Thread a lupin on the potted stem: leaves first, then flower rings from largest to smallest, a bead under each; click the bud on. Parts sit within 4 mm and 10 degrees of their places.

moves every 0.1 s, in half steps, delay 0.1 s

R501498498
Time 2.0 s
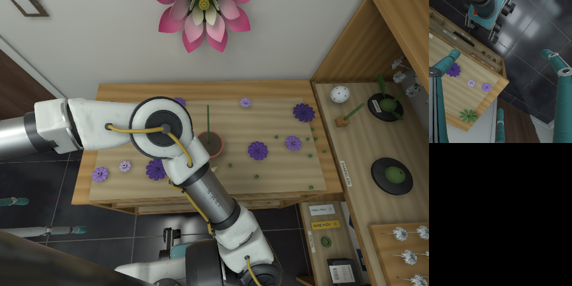C566 R403626247500600500401500485175t500404700i583548700m417548700e477577290

R499492496e494510506
R500480494502500501500e487508506
R501462492e481500500
R501442490e483488494
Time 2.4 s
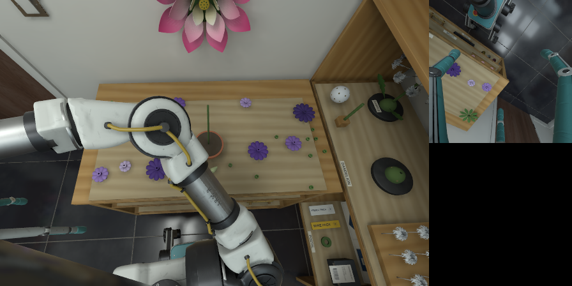C566 R403624247500600500401500485175t500404700i583548700m417548700e476578291

R501430492e487480489
R501438496e491476490
R500442500e495472490
R500450500e498472493
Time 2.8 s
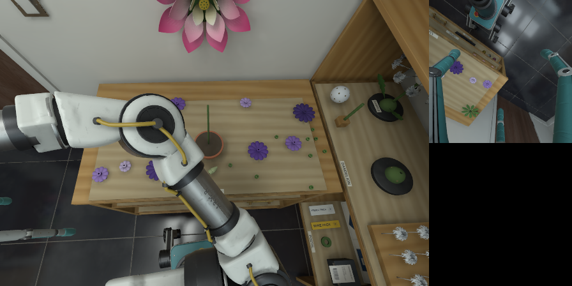C566 R403613246500600500401500485175t500404700i583548700m417548700e473574289

R500448500e498470493
R499452502e499470496
R501464504e500476500
R501480504498500499500e501490504
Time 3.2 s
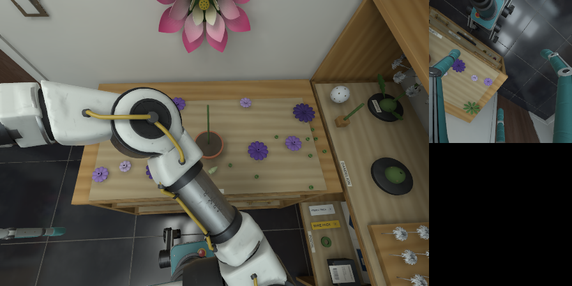C566 R403606246500600500401500485175t500404700i583548700m417548700e473570287

Re500502506
hold
hold
hold
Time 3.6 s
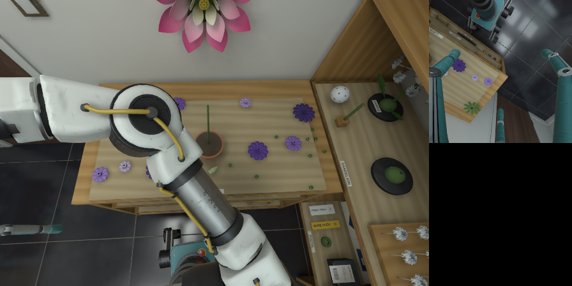C566 R403605247500600499401500485175t500404700i583548700m417548700e473569288

hold
hold
R499498496500502500500
R501500492497504501500
R500500487497508501500e507500504
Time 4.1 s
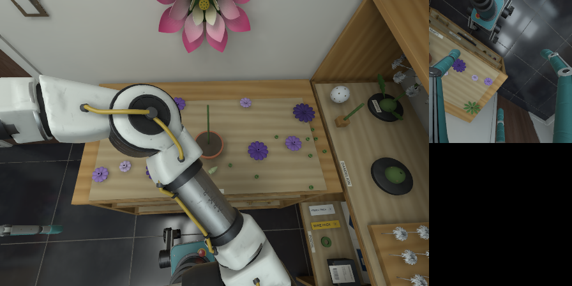C566 R403605247500600499401500485175t500404700i583548700m417548700e473569288

R501502485495512503500e509496505
R500502481492516504500e513494506
R500502475489520503500e515494507
R499502470486524504500e516496510
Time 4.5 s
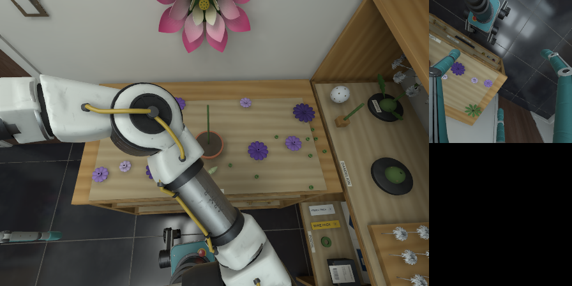C566 R403605245499600496400498492175t500404700i583548700m417548700e474568289

R501502466482528502500e516496510
R500502462480532502500e521494511
R501502458477538499500e521494511
R503500454475542498500e523494512
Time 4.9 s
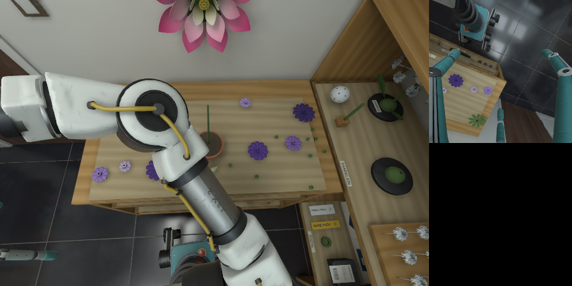C566 R402606239496599487400497508175t500404700i583548700m417548700e477567290

R505498449472546497500e525496515
R504496444468552494500e528496516
R504494444463556490500e535490516
R503492442460562487500e535490516
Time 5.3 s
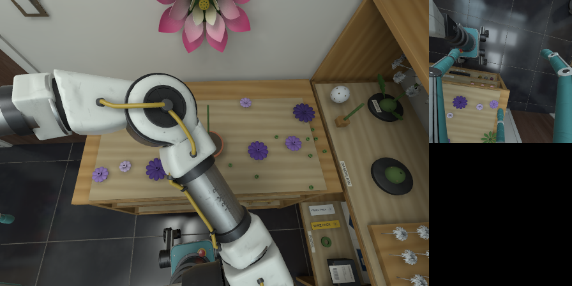C566 R403606230493596473406503534175t500404700i583548700m417548700e481565291

R501488441458566482500e539488515
R500482443455572478500e539492517
R498476444450576473500e540494518
R493472447446582467500e542494518
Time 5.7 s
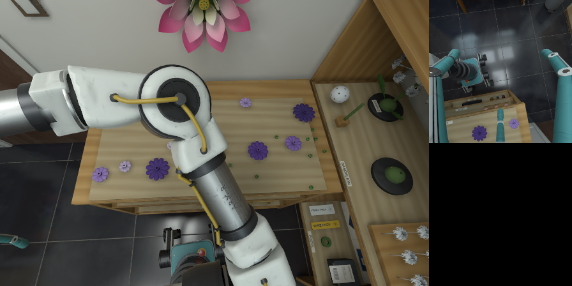C566 R403603220489589455426523563175t500404700i583548700m417548700e487563294

R489468452444586460500e545492517
R483464456439588454500e546490515
R479462463438590447500e546490513
R476462471435592442500e546492513
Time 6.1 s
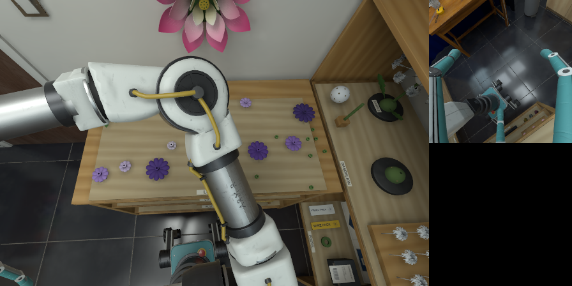C566 R401598212483577438463553576175t500404700i583548700m417548700e492561295

R473464478433592435500e544494513
R472466482433590429500e543492510
R471472486431588424500e540488505
R470478490430588420500e539486503
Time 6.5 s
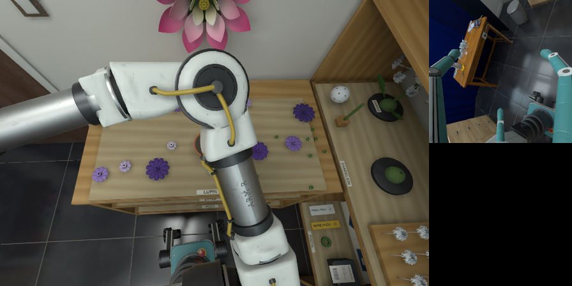C566 R396591207471560425523580555175t500404700i583548700m417548700e499560297

R469484498427588416500e542484501
R466490506424588413500e540486501
R464496520421588410500e540484499
R458494532413592407500
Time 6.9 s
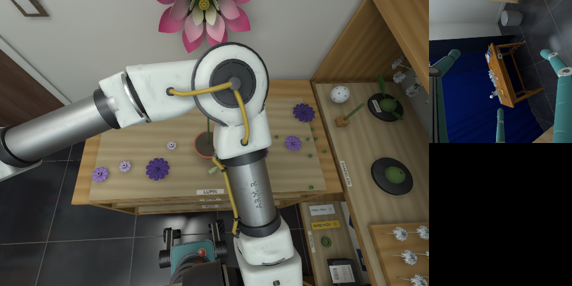C566 R390587206455544422577563491175t500404700i583548700m417548700e507556296

R451476545409594413500e548472489
R449452552414590431500e549464479
R450432555427580452500e551454468
R456422555443570468500e549452462
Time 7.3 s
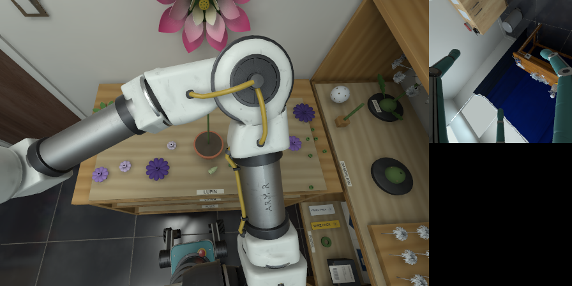C566 R381582214435533431574506433175t500404700i583548700m417548700e515550293

R465424554455562477500e546450456
R474436552461558478500e546454456
R484456554465556478500e544456456
R491476558468556475500
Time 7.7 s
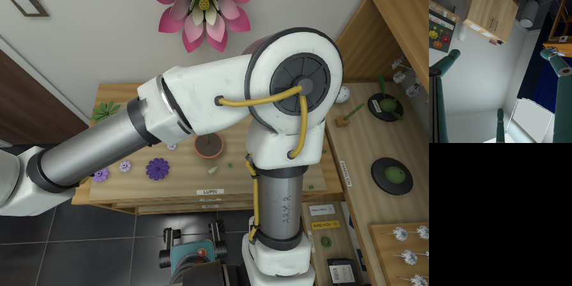C566 R374570225418527449545476414175t500404700i583548700m417548700e522542286

R495500572475558473500e534468461
R491522596487560470500e522478473
R490548619501558465500e502490488
R492566630512556458500e484496497
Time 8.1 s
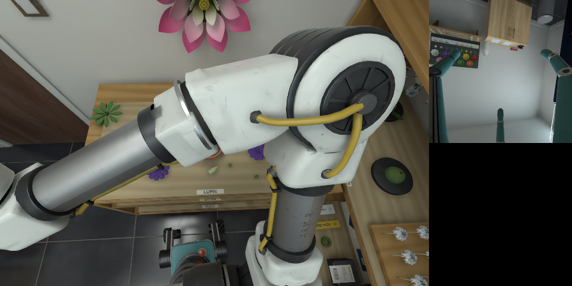C566 R373570239410535473512460409175t500404700i583548700m417548700e526538281

R498576626516550453500e470500501
R508578614515548450500e461502497
R519574601510546446500e456500494
R530570586506546445500e452500492
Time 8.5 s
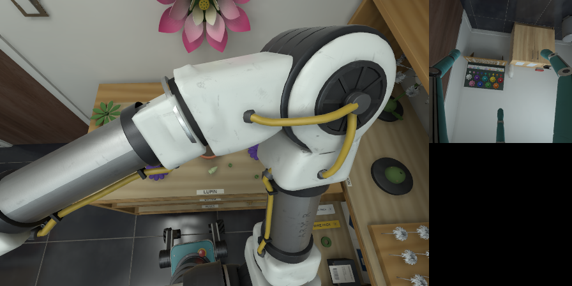C566 R373584262418558501477469408175t500404700i583548700m417548700e520538281

R542562571503544446500e451498490
R550558557503540446500e451498490
R559552545501536448500e453500489
R565544532501534448500e455500489
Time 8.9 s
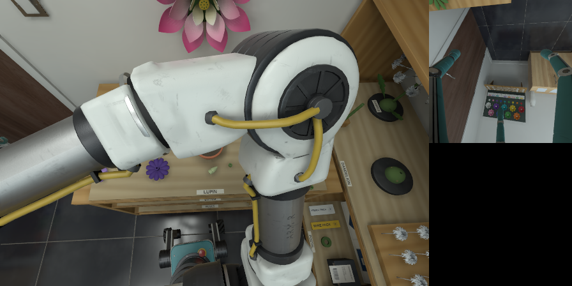C566 R381595275441579519449481416175t500404700i583548700m417548700e513538279

R568538523498532449500e457502490
R571528520497530453500e463502492
R573516522493532458500e468504496
R573504527487536462500e477506499
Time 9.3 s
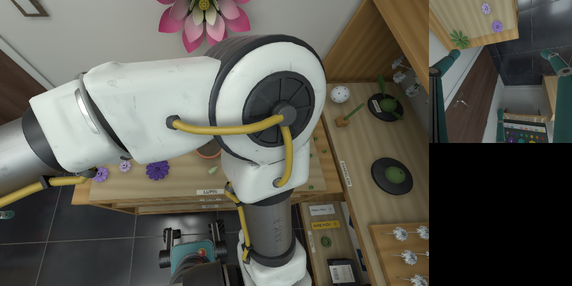C566 R394602281468591526432497427175t500404700i583548700m417548700e507538278

R575490536481544468500e488508504
R573478546475552475500
R569472551474556483500
R563468551474554489500
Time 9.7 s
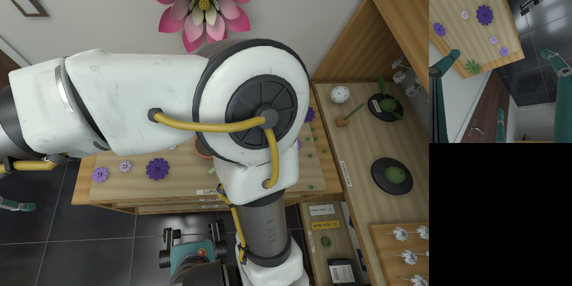C566 R406602286488597522418503442175t500404700i583548700m417548700e506539278

R554470546475550494500
R546472539478544497500
R539476534480538497500
R533478528484530497500
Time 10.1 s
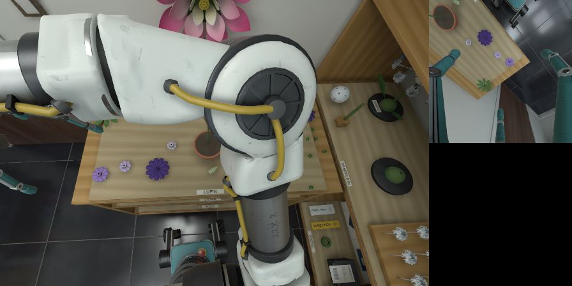C566 R417597294498600508405500470175t500404700i583548700m417548700e509540281

R525482521488524498500
R517488512491518497500
R510492508
hold
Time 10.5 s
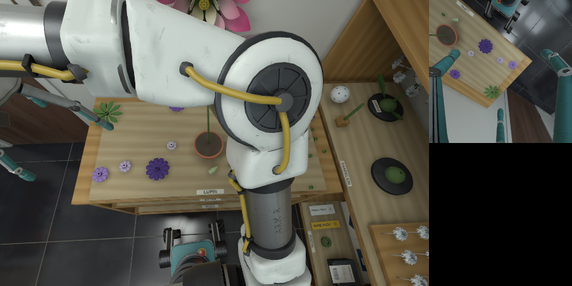C566 R422595297500600501401500484175t500404700i583548700m417548700e511541283

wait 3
R497498497500500500500
hold
R504500499t500505500i496498500m504498500
R519504506t500510500i491495500m509495500e521498505
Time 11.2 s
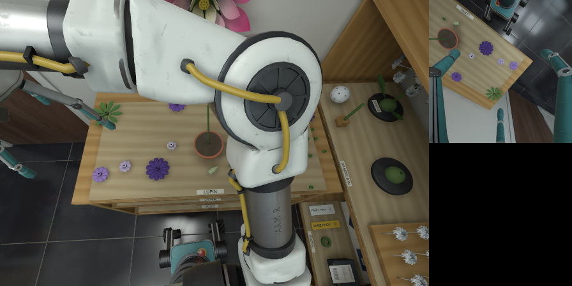C566 R422594297500600500401500485175t500404700i583548700m417548700e511541283

R543508517t500512500i490494500m510494500e545500511
R568512529t500511500i490494500m510494500e568504518
R590516539t500511500i490494500m510494500e588512525
R608520549t500511500i490495500m510495500e603518526
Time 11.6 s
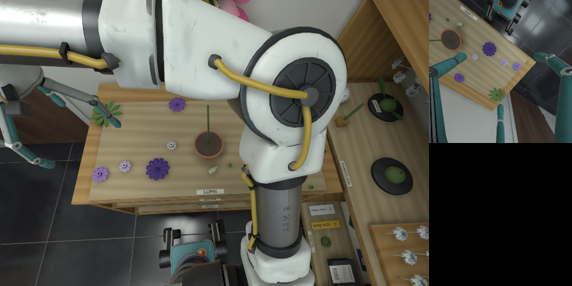C566 R432596302500600500401500485146t500421700i569540700m431540700e520541285

R617522554t500511500i490495500m509495500e610522524
R623522556t500511500i490494500m510494500e611528520
R623522556t500511500i491494500m510494500e610532518
R623524554t500511500i491494500m510494500e609536514
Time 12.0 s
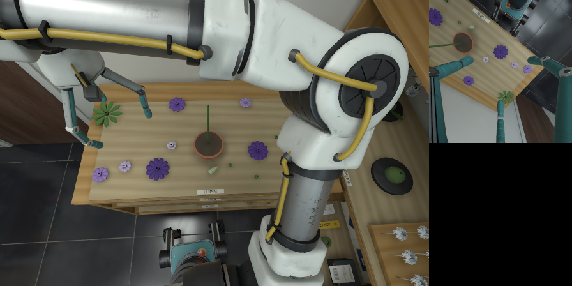C566 R449599310499600500401499485121t500433700i558534700m442534700e534544288

R623524554t500511500i490494500m510494500e606538510
R623522554t500511500i490494500m510494500e604540505
R623522556t500511500i490494500m510494500e599542501
R624524557t500512500i490494500m510494500e596546498
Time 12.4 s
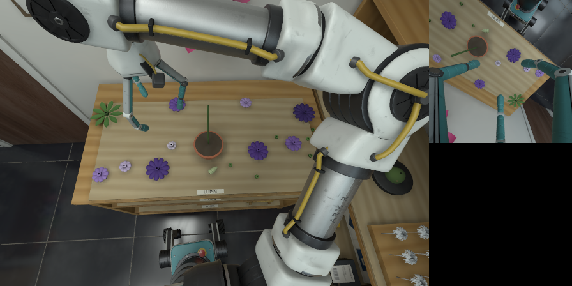C566 R471604321499600500401499485089t500449700i544525700m456525700e555551290

R619524555t500512500i490494500m510494500e590548496
R614522551t500512500i489494500m510494500e580544493
R599518544t500512500i489494500m511494500
R579514535t500512500i489494500m511494500
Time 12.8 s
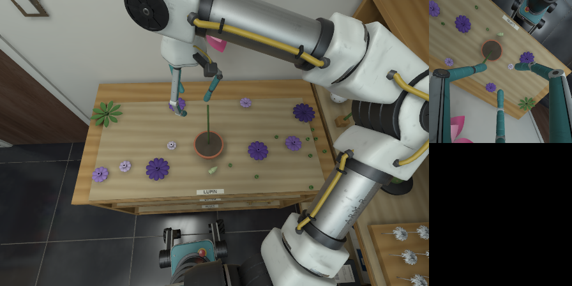C566 R490608330499600500401499485059t500465700i531518700m468518700e569558289

R554508522t500513500i489494500m511494500
R530504512t500503499i497498499m503498499
Rt500507498i492495498m508495498
Rt500503500i497498500m503498500
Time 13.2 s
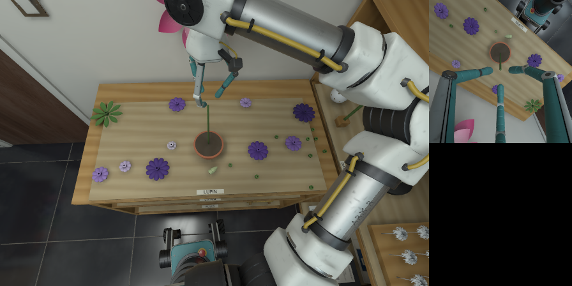C566 R498609333500600500401500485040t500474699i523513699m477513699e573561288

R497498497t500504500i496498500m504498500
Rt500499501i501501501m499501501
Rt500502500i497499500m503499500
Rt500500501i500500501m500500501
R497496497
R496494494t500499500i501500500m499500500
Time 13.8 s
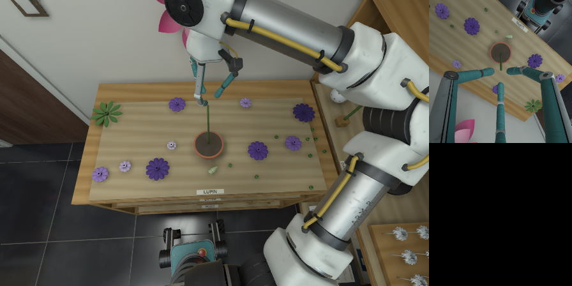C566 R498610333500600500401500485030t500478700i519511700m481511700e573561288

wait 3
R497498497
hold
hold
B501504499
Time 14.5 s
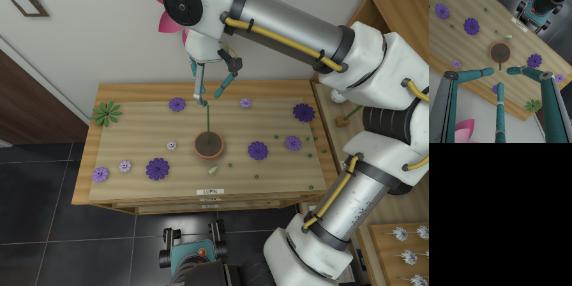C566 R497609333500600500401500485031t500478699i519511699m481511699e573561288

B502513497
B504526494
B506539490
B508550488
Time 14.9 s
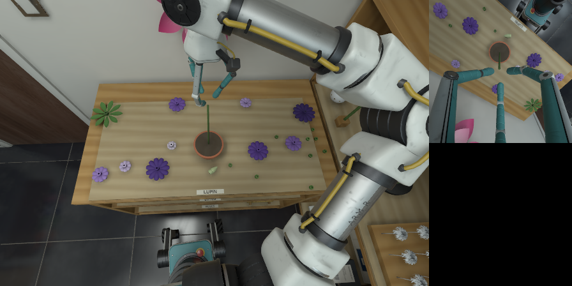C566 R494609333499600500401499486031t500478699i519511699m481511699e564560287

B510558486
B511563485
B511565483
B511564484
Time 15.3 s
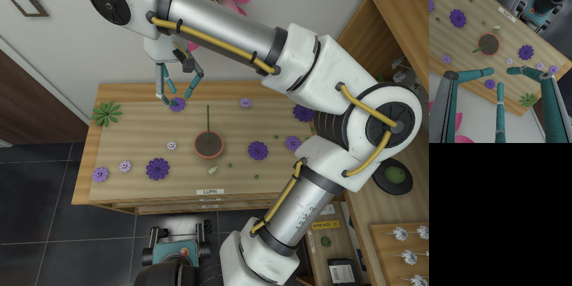C566 R471609333500600500401500490031t500478699i519511699m481511699e541560284

B511560485
B509553487
B507545489
B506535491
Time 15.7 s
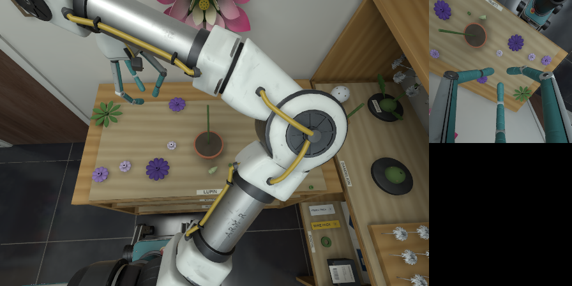C566 R452609334500600500400500494031t500478699i519511699m481511699e523561282

B504523494
hold
hold
hold
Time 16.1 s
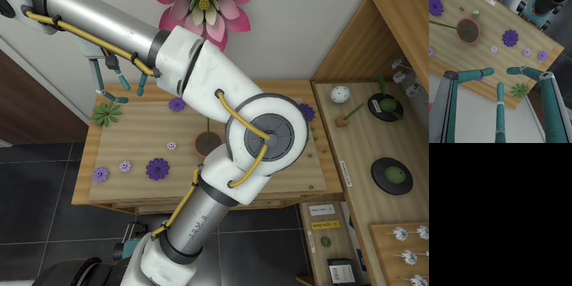C566 R445609334501600500400501496031t500478699i519511699m481511699e518561281

hold
hold
hold
hold
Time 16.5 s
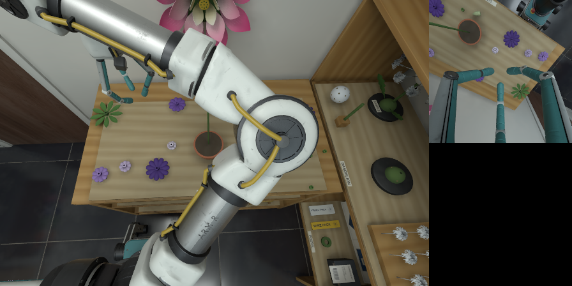C566 R448609334500600500400500496031t500478699i519511699m481511699e518561281

hold
hold
hold
hold
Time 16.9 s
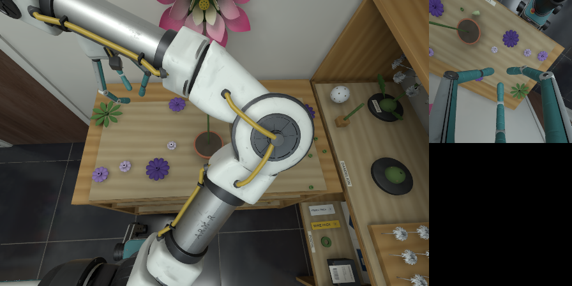C566 R447609334500600500400500496031t500478699i519511699m481511699e518561281

R483504507
R465512518
R435526535500498500500
R416540548
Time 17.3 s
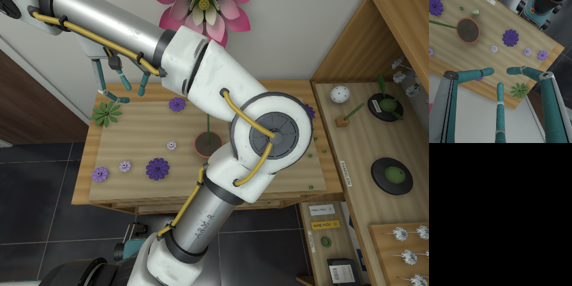C566 R444610336500600500400500496031t500478699i519511699m481511699e514561284

R401556557500496500500e422512562
R393568561500496500500e416516562
R392580563502496501500e413524564
R395586562502496501500e413534564
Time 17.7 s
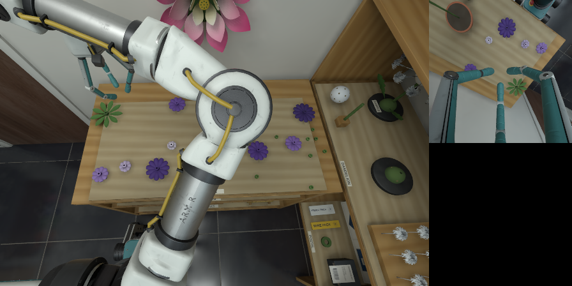C566 R429619345500600499400500494031t500478699i519511699m481511699e500562294

R400594559502496501500e416542561
R402598558502496501500e415548558
R406604555502496501500e419554553
R408608554502496501500e415560552
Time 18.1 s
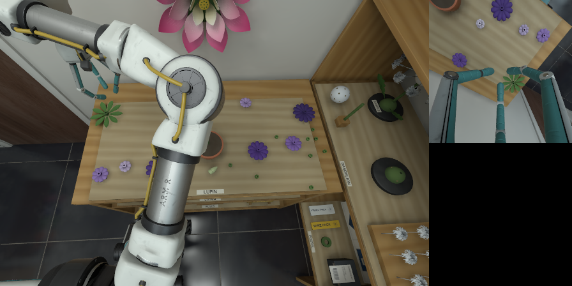C566 R413635355500600499400500491031t500478699i519511699m481511699e486569304

R411612550502496501500e416566548
R415614547502496501500e414566543
R419616547502496501500
R421618545502496501500
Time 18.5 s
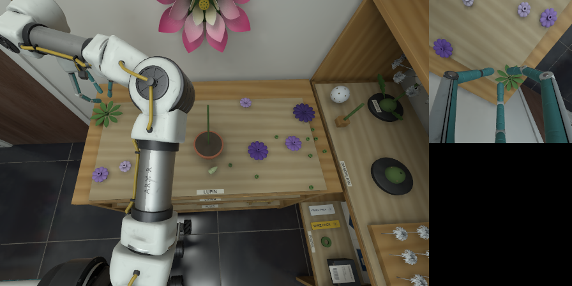C566 R399653363500600499401500489031t500478699i519511699m481511699e471579311

R423620546502496501500
R427620543502496501500e410586523
R430618540502496501500e406584515
R435610535502496501500e409580507
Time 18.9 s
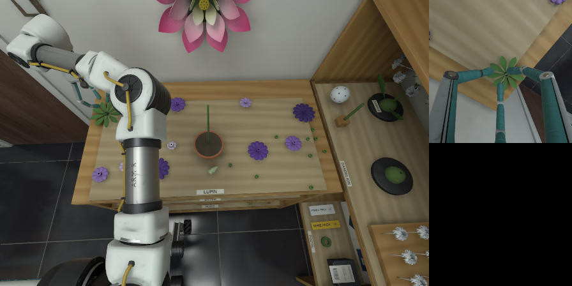C566 R388670370500600499401500487031t500478699i519511699m481511699e460589314

R448592529
R461570521
R477540511
R488518504
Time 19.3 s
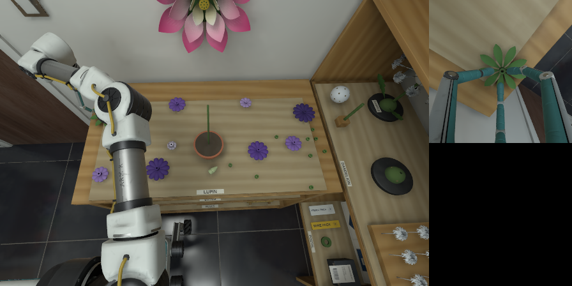C566 R378688376500600499401500486031t500478699i519511699m481511699e446602315

hold
hold
hold
R497512497
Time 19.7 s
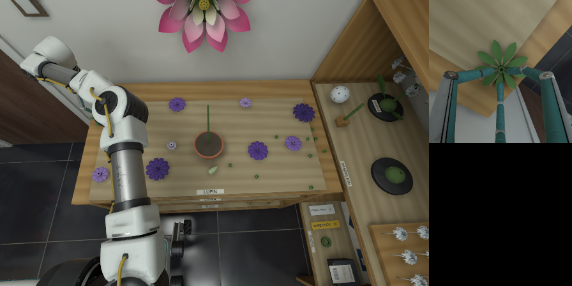C566 R377689376500600500401500486031t500478699i519511699m481511699e445603315

R497526497
R497544497500498500500
R496554499
R496552499
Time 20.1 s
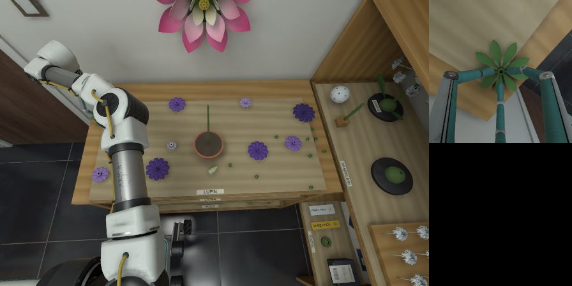C566 R377695376500600499401500485031t500478699i519511699m481511699e445607315

R497546497e488528498
R497528497
hold
hold
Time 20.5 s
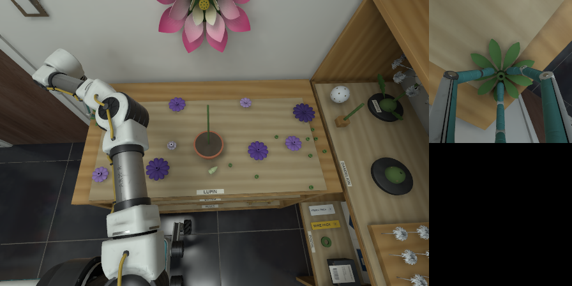C566 R377701376500600500401500485030t500478699i519510699m482510699e444609315

Ri500501500
hold
Rm499501501
hold
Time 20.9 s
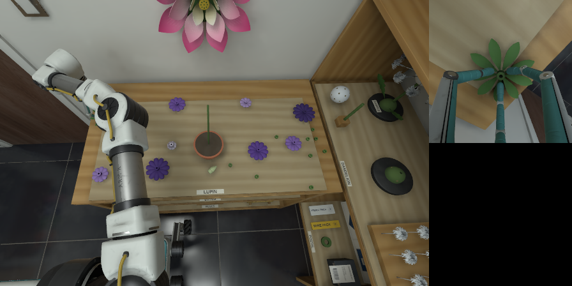C566 R377701376500600500401500485030t500478699i519510699m482510699e443609315

hold
Ri501501501
Rm499502501
hold
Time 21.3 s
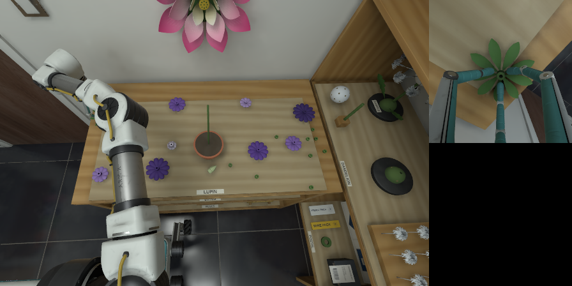C566 R377701377500600500401500485030t500478699i519510699m482510699e443609315

Rt500500501m498502501
Ri499501501m500501501
Rt500505500i496498500m504498500
Rt500506500i495497500
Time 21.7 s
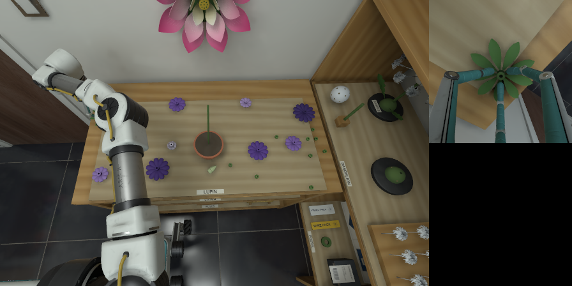C566 R377701377500600500401500485029t500479700i518510700m482510700e443609315

Rt500506500i495497500m505497500
Rt500505500i495497500m504498500
Rt500505500i496498500m504498500
Rt500501500i499500500m504498500
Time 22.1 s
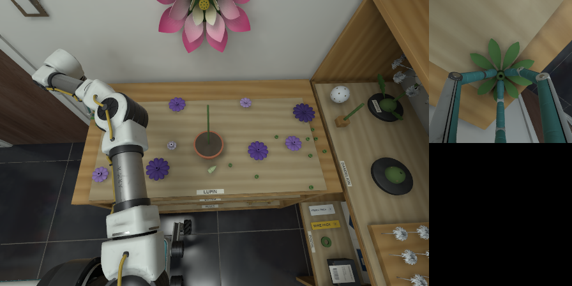C566 R377701376500600500401500485016t500485700i513508700m488507699e443609315

Rm504498500
Rt500502500i499499500m500499500
Rt500506498i493496498m505497498
Rt500508498i491495497m507496497
R499492497i491494497
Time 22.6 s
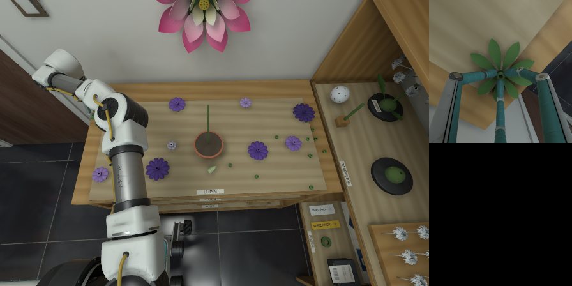C566 R377701376500600500401500485014t500486699i512508699m489506699e443609315

R499478497t500507498
R504450495
R511420491
R523394482e540434499
